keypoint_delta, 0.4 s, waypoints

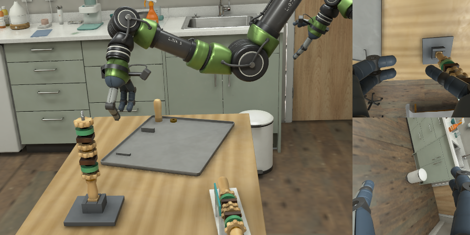R 457 435 1961, -45 54 71, 19 -72 67, 126, tips 0 -75 146, 12 74 147, -12 74 147. L -169 444 1220, -1 100 4, -26 3 -97, 44, tips 0 31 130, 12 -31 132, -12 -31 132. Base. Camera 675, -2 35 94, 100 6 0

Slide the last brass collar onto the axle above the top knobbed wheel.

R501500500499500499499500500t500500500i500500500m500500500 L529537600491501520509496504t500500499i500501499m500501499 B500500500
